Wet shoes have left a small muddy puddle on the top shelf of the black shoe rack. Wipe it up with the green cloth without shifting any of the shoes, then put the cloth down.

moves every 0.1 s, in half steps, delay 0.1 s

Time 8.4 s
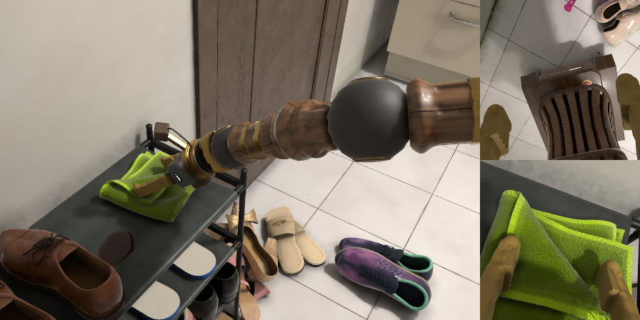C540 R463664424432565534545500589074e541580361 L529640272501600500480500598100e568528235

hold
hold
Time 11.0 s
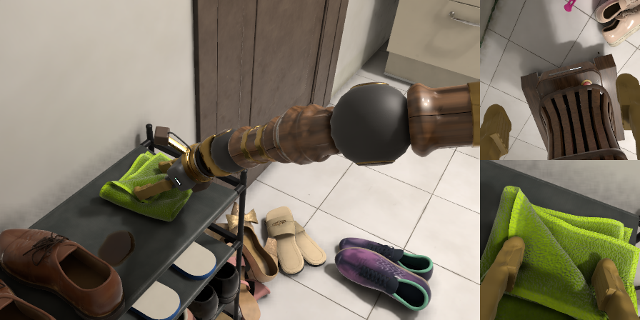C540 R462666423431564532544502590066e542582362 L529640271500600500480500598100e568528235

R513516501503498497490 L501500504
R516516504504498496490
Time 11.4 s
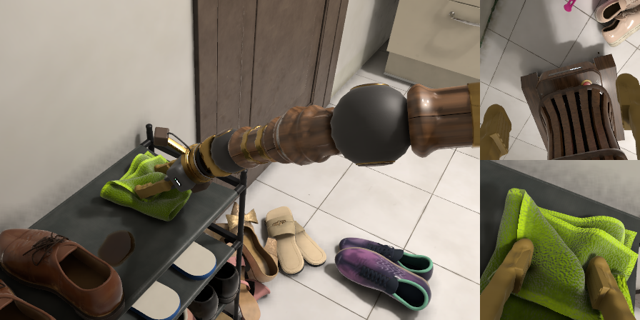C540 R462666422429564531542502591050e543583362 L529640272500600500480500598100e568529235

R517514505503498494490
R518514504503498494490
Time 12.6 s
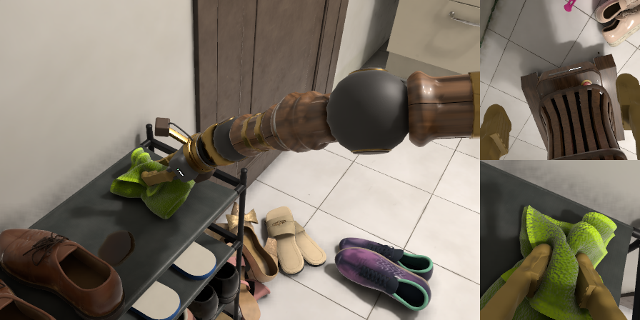C540 R462658422429564529538500592017e540574360 L529640272501600500480500598100e568529235

R483470417499488499500e490482456
R478482400500484500500e494492449
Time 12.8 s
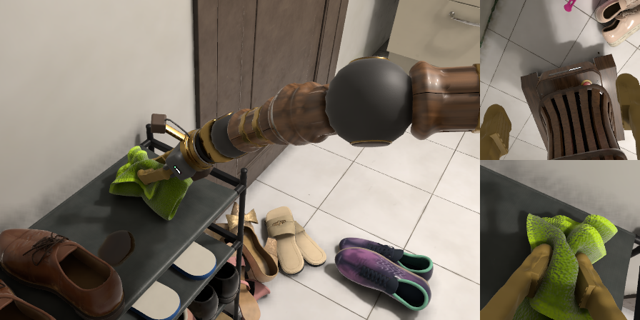C540 R460656416429565527536500593016e539571356 L529640272501600500480500598100e568529235

R476490390500482500500
R476492387500482500500
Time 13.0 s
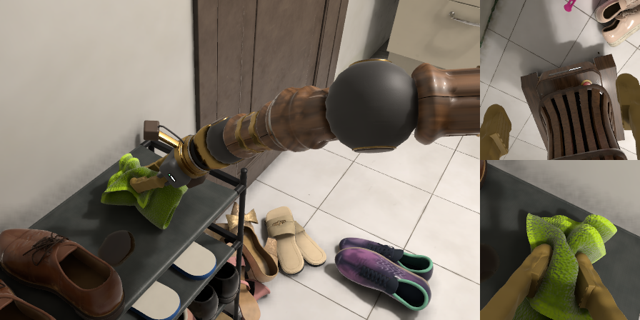C540 R458655407427564524531500595016e538569350 L529640272501600500480500598100e568529235

R479494396500482500500
R485496412500484500500
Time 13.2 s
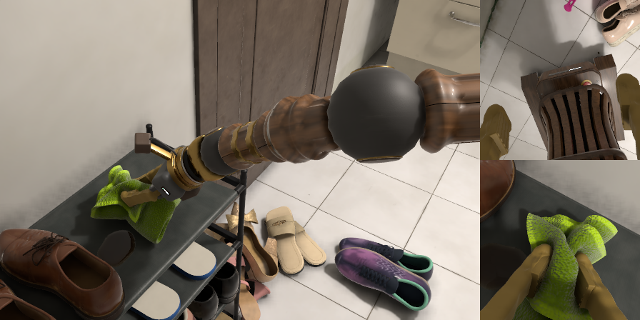C540 R456654399426564521527500596016e538568345 L529640272501600500480500598100e568529235

R489496442
R498498470
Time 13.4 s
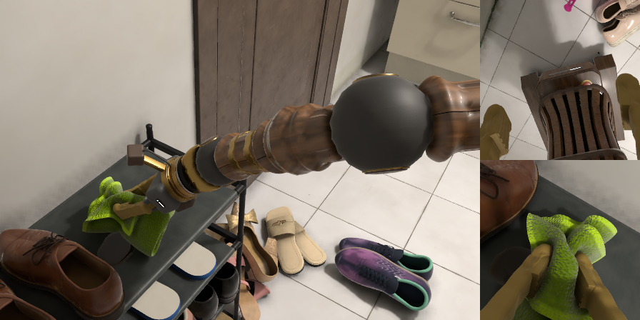C540 R454654393426564518524500597016e538568342 L529640272501600500480500598100e568529235

hold
hold
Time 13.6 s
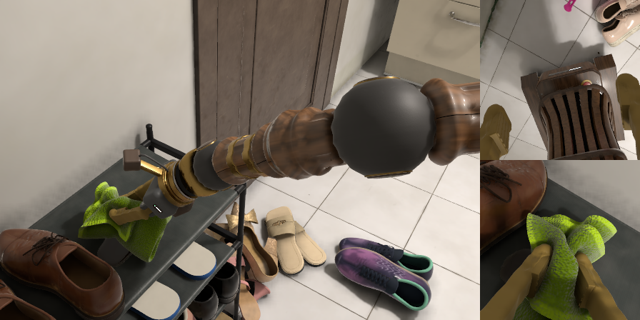C540 R454654392425564518523500597016e538568342 L529640272501600500480500598100e568529235

hold
hold
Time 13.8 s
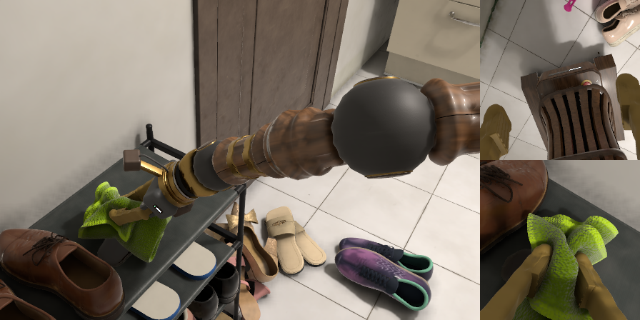C540 R454654392425564518523500597016e538568342 L529640272501600500480500598100e568529235

hold
R497516483499498499500
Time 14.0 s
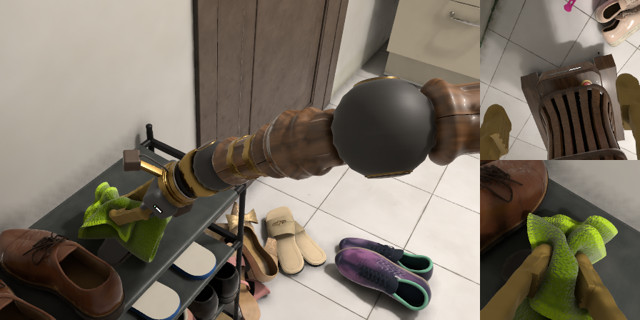C540 R454654392425564518523500597016e538568342 L529640272501600500480500598100e568529235

R490534468
R484548459
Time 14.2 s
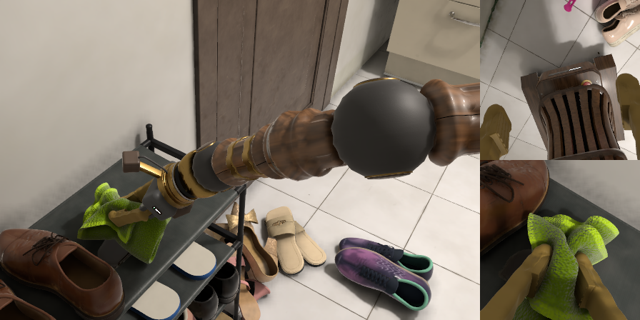C540 R453656390426565517523500597016e538570342 L529640272501600500480500598100e568529235

R487550462
R494542475
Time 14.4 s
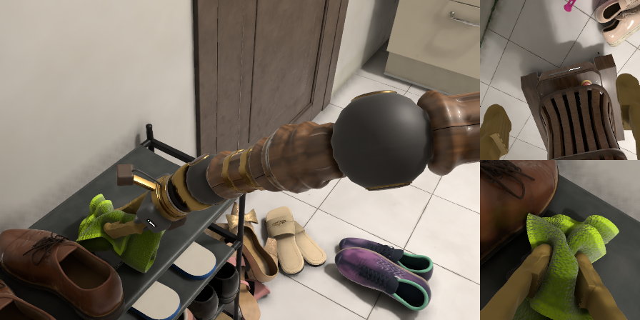C540 R451660387426565517523500597016e539574342 L529640272501600500480500598100e568529235

R501534484
R504524496
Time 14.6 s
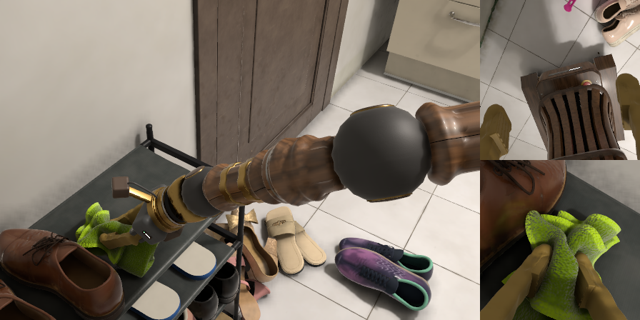C540 R450663385426565517523500597016e540577342 L529640272501600500480500598100e568529235

R503520497
R497518497500498497500
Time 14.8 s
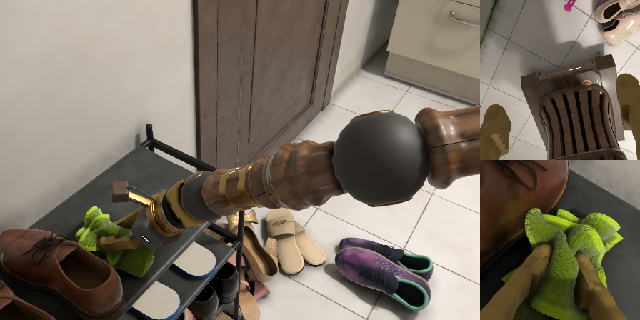C540 R449664385425564517523500597016e540578343 L529640272500600500480500598100e568529235

R490516493
R488514483
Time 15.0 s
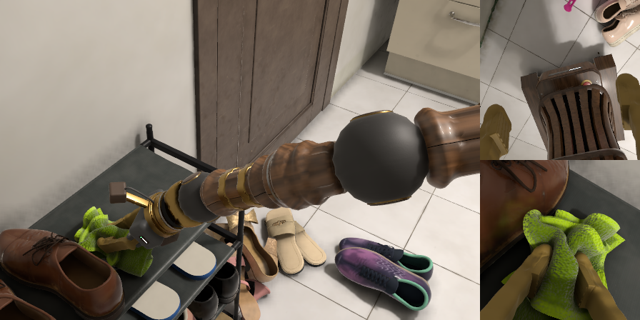C540 R448665385426565517522500597016e540579345 L529640272500600500480500598100e568529235

R491512472
R507514459
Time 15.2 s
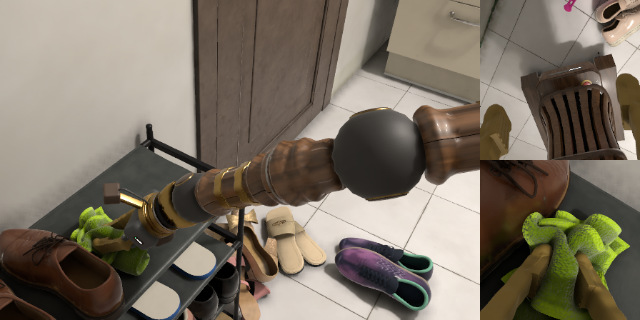C540 R446665385426565518523499597016e540580346 L529640272500600500480500598100e568529235

R524514453497498500500
R542514460
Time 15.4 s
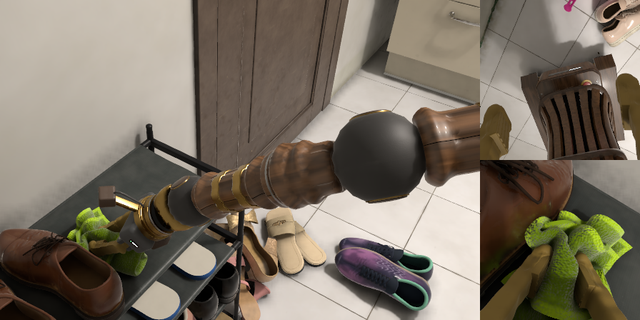C540 R446665382426564518523499597016e540580344 L529640272500600500480500598100e568529235

R558512481497498500500
R562512508
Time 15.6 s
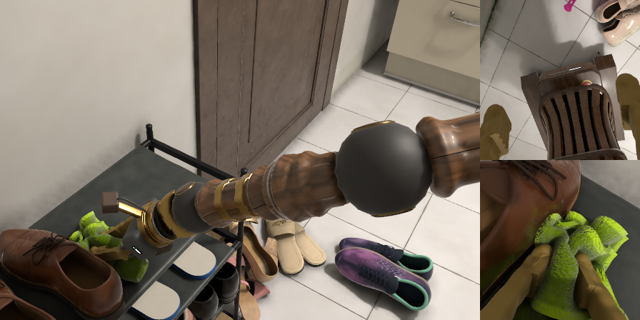C540 R449664380425564517522500597016e541580338 L529640272501600500480500598100e568529235

R561512532
R547512552
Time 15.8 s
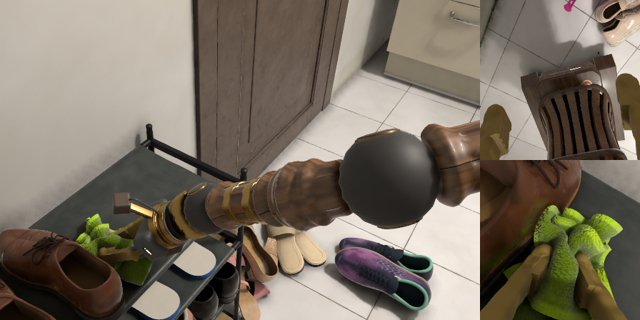C540 R453664381424563517522500598016e541579336 L529640272501600500480500598100e568529235

R532512562
R512512559
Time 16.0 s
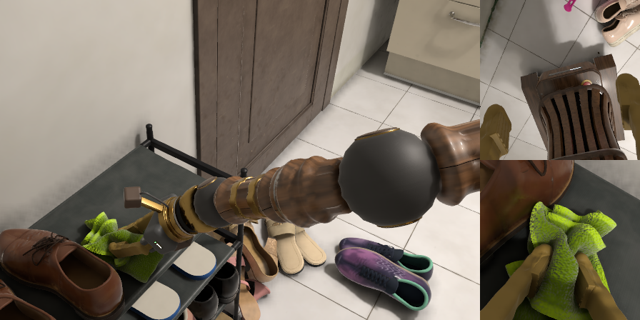C540 R455665385425564516522501598016e540579338 L529640272501600500480500598100e568529235

R492512548
R476512527
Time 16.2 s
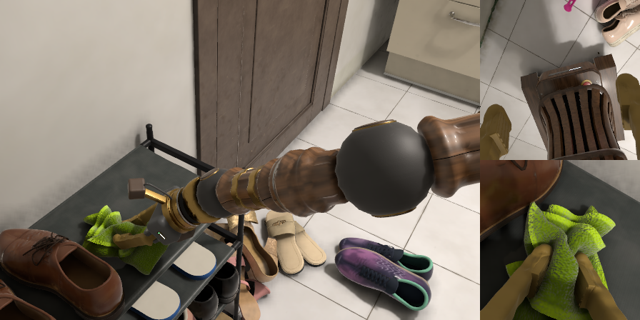C540 R454665389425564516521501598016e540579342 L529640272500600500480500598100e568529235

R466510506501502496500
R463510481
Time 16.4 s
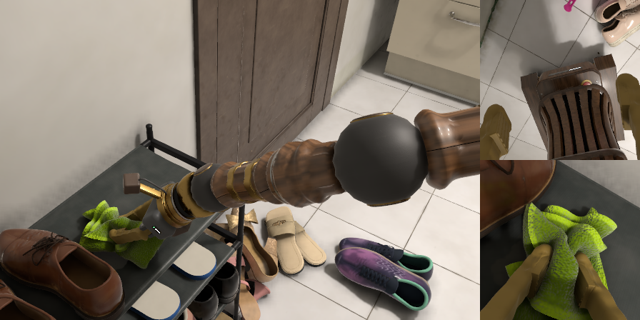C540 R451665391426565516522501598016e540580346 L530640272500600500480500598100e568529235

R467508459500500497500
R482508441
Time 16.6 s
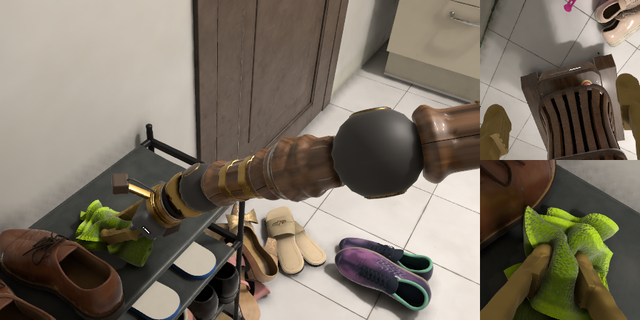C540 R448665390426565517523500597016e540581348 L529640272500600500480500598100e568529235

R501510431
R523512433
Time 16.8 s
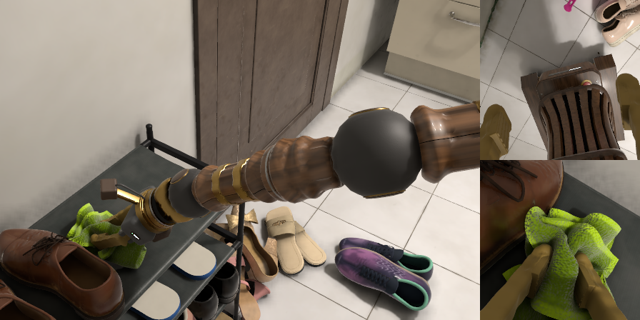C540 R445665385426565517523500597016e541582347 L529640272500600500480500598100e568529235

R543512450500498500500
R558512472
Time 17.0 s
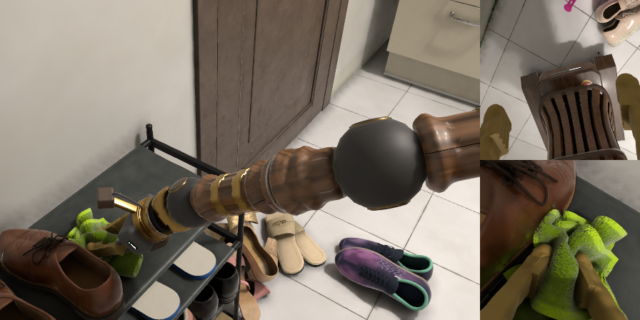C540 R446665381426564517523500597016e541581341 L529640272501600500480500598100e568529235

R564512498
R561512523499500499500
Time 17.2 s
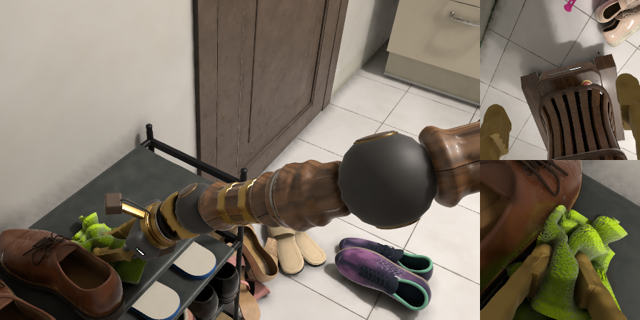C540 R450665380425564517522500598016e541581336 L529640272501600500480500598100e568529235

R554510545
R542510563
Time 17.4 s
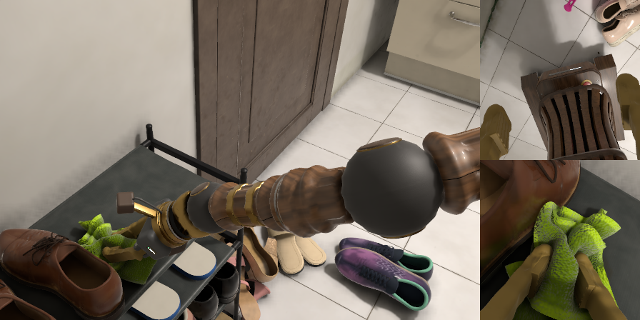C540 R454665382425563517522500598016e541581335 L529640272501600500480500598100e568529235

R528510572
R519510575
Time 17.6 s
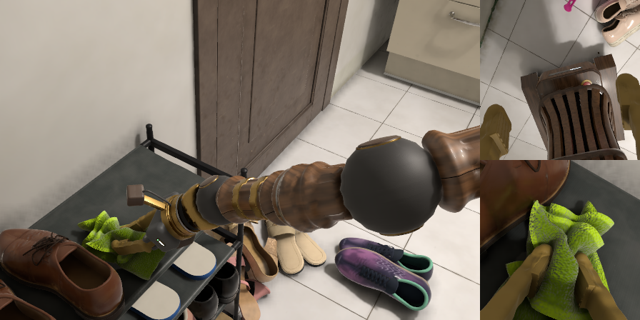C540 R455665388425564516522501598016e541581338 L529640272501600500480500598100e568529235

R516506572
R516490569
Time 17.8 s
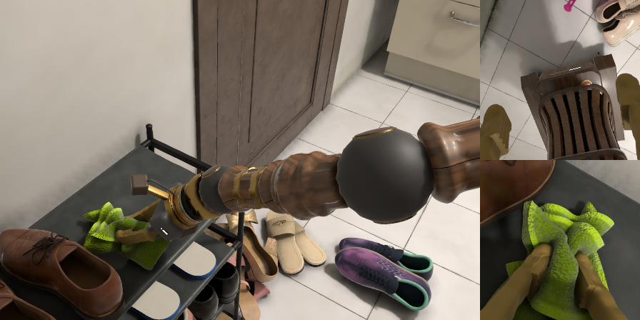C540 R456665393425564516522501598016e541581342 L529640272500600500480500598100e568529235

R516470566
R515452565500502497500
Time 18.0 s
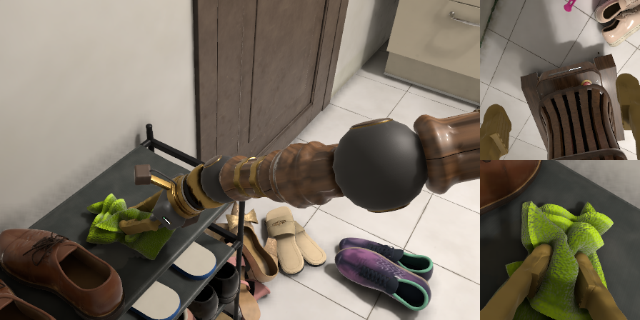C540 R456663398425564517522500598016e540580345 L529640272501600500480500598100e568529235

R513442566500506497500
R515452571500518500500
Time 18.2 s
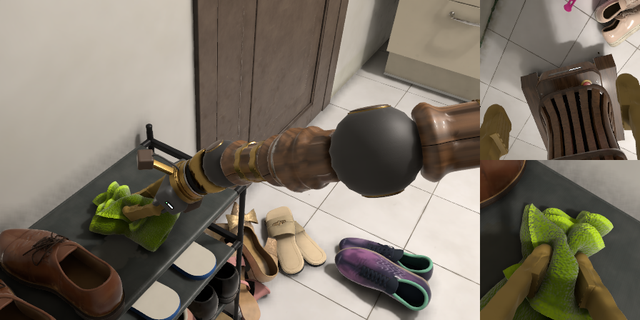C540 R457659404426565518523500597016e540577348 L529640272501600500480500598100e568529235

R518470576500530500500
R519488578500536500500
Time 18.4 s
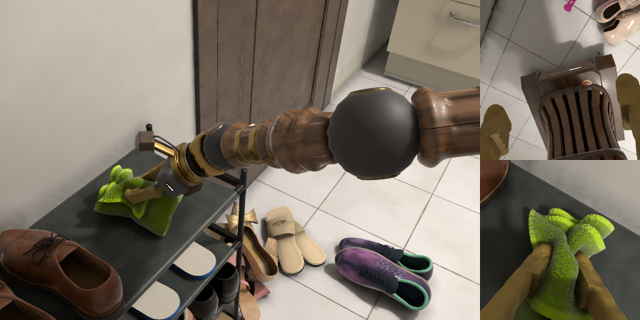C540 R458656410427565522529500596016e539575350 L529640272501600500480500598100e568529235

R518494571500536500500
R515496548500526500500
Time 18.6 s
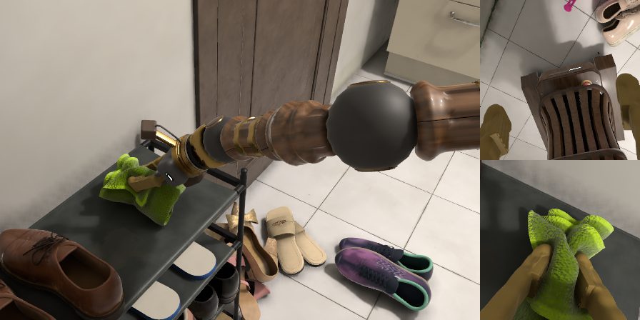C540 R459655416430565530539500592016e539575353 L529640272501600500480500598100e568529235

hold
hold
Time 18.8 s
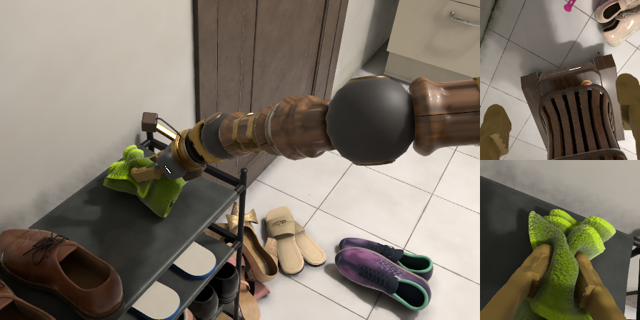C540 R459655420431564534544500590016e539575354 L529640272501600500480500598100e568529235

hold
hold
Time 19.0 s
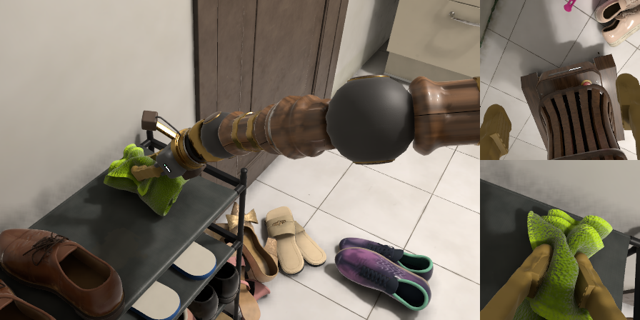C540 R459655420432564534545500590016e539575354 L529640272501600500480500598100e568529235

hold
R510502496499502499500
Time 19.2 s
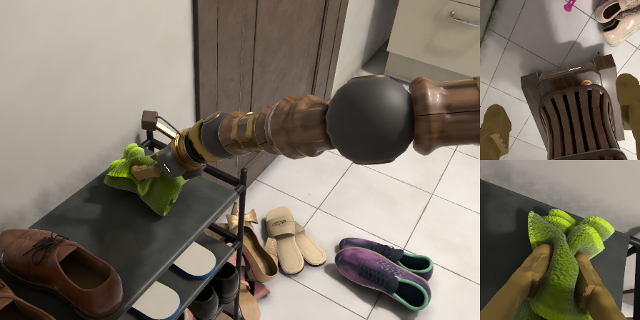C540 R459655420432564534545500590016e539575354 L529640272501600500480500598100e568529235

hold
R508500497
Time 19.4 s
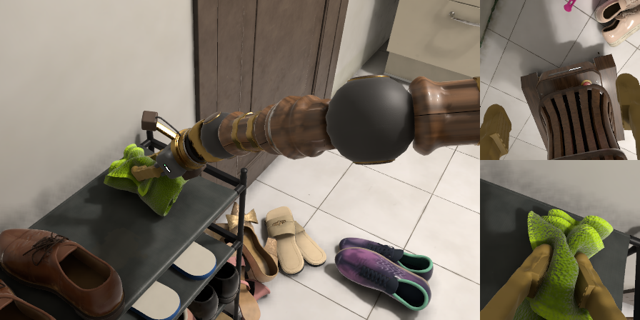C540 R459655420432565534545500589016e539575354 L529640272501600500480500598100e568529235

hold
hold
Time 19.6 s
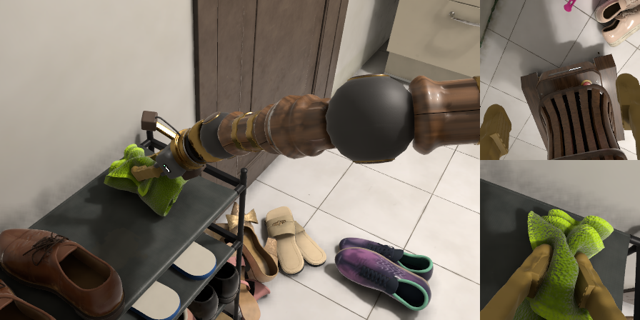C540 R459655420432565534545500589016e539575355 L529640272501600500480500598100e568529235

R517512505
R524524515
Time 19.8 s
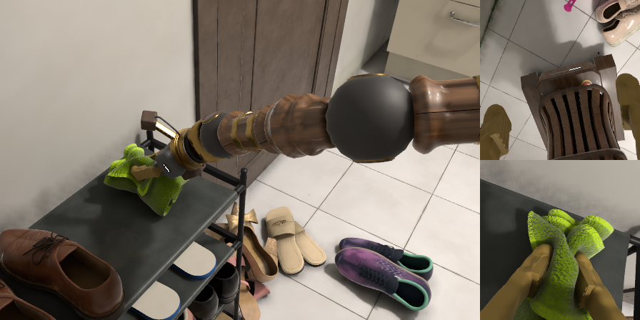C540 R459655420432565534545500589016e540575355 L529640272501600500480500598100e568529235

R529536519
R527542518
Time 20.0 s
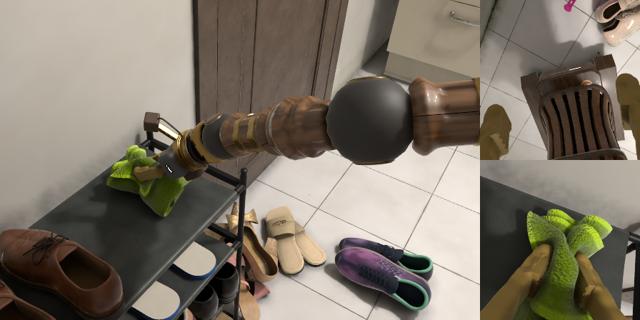C540 R461658422432565534545500589016e540577356 L529640272501600500480500598100e568529235

R521540510
R516536501
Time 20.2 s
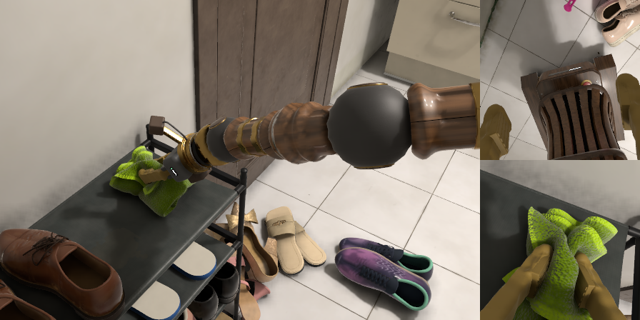C540 R462662423432565534545500589016e541581358 L529640272501600500480500598100e568529235

R513524498
hold
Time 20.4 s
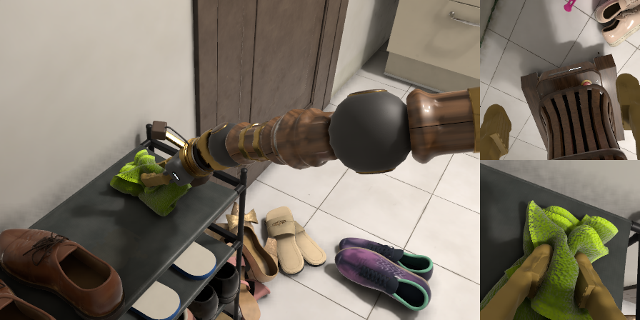C540 R462664424432565534545500589016e542583359 L529640272501600500480500598100e568529235

hold
hold
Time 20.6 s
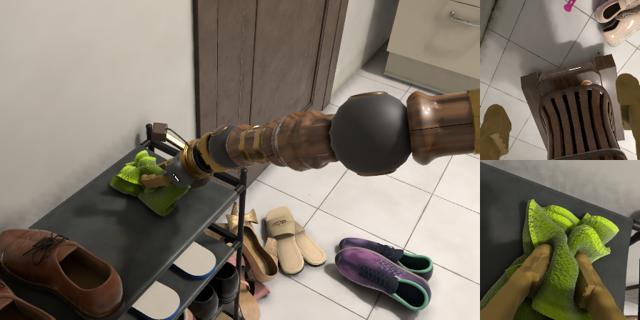C540 R462664424432565534545500589016e542583359 L529640272501600500480500598100e568529235

hold
R511506497499500499524
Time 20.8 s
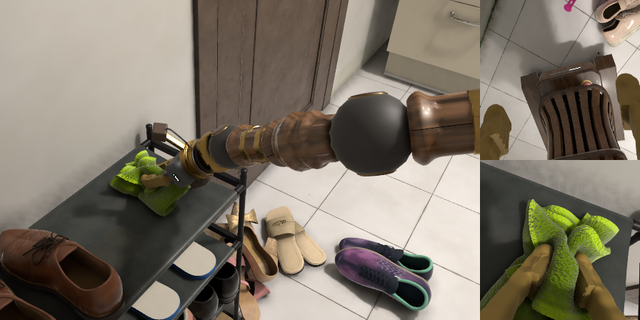C540 R462664424432565534545500589016e542583359 L529640272501600500480500598100e568529235

R511504497499500499540
R510504496499500499540
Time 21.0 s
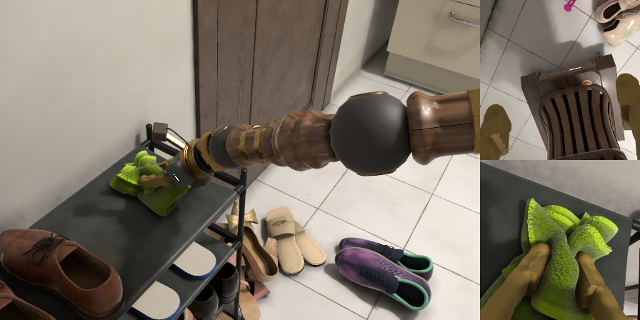C540 R462664424432565534545500589033e542583359 L529640272501600500480500598100e568529235

R508502491500500500540
R510498493500500500523
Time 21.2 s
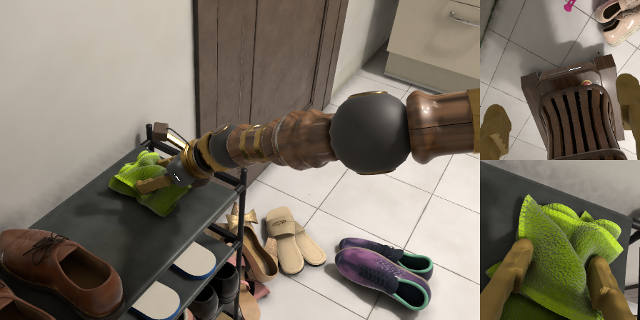C540 R462664424432565534545500589072e542583359 L529640272501600500480500598100e568529235

R511492494500500500505
R511480494
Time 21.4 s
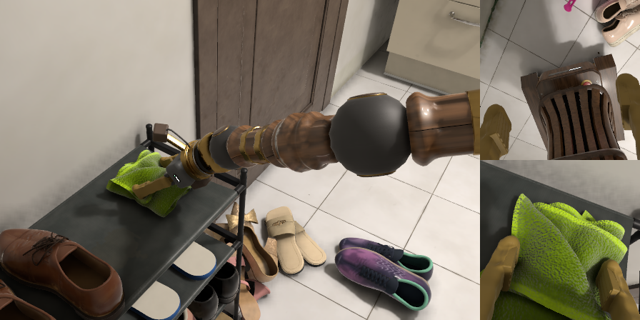C540 R462664424432565534545500589077e542583359 L529640272501600500480500598100e568529235

R514464491500500500503
R522448488
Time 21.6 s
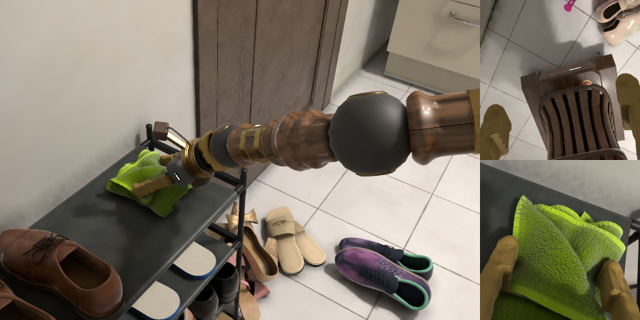C540 R463662424432564534545500589080e541581357 L529640272501600500480500598100e568529235

R530434484500500500507
R548428477
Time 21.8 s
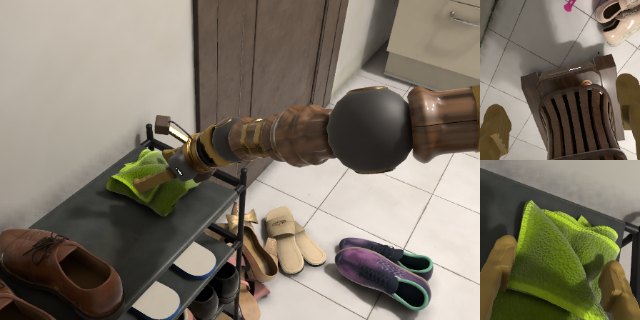C540 R464657423432564534545500589087e540577353 L529640272501600500480500598100e568529235

R567424465500500500508e487430434
R587424457e492434419
